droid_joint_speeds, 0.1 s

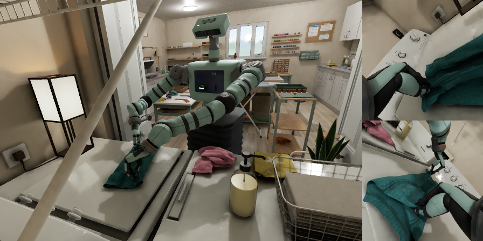R joints 30 47 -31 103 73 -64 16, 501 -185 43, 11 9 -99, 75 65 14, 0, tips 13 31 105, 18 41 105, 3 39 106. L joints 75 11 -66 35 74 -36 21, 678 -20 52, 17 -11 -98, -85 49 -20, 0, tips 12 -32 105, 18 -40 105, 2 -38 105. Torso joints 344. Base. Camera 1011 471 470, -75 -56 -35, -58 82 -6

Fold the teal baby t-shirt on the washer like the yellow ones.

[0.00, 0.00, 0.00, 0.00, 0.00, 0.00, 0.00, 1.00, 0.000, 0.000, 0.000, 0.000, 0.000, 0.000, 0.000, 0.000, 0.000, 0.10, -0.50, 0.32, -0.99, 0.54, 0.20, -1.10, 1.00, 0.000, 0.000, 0.000, 0.000, 0.000, 0.000, 0.000, 0.000, 0.000, 0.000, 0.000, 0.000, 0.00]
